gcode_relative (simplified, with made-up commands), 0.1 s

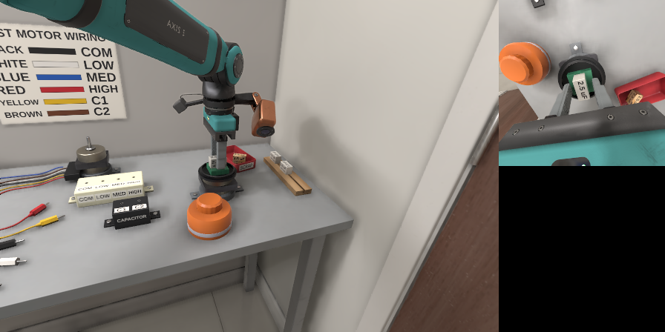R 389 -517 98, 0 0 -100, 97 -23 0, 39. Camera -121 -231 389, 71 -53 -46, -57 -82 7

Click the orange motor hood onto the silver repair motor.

G91 G1 X0.1 Y0.0 Z4.0
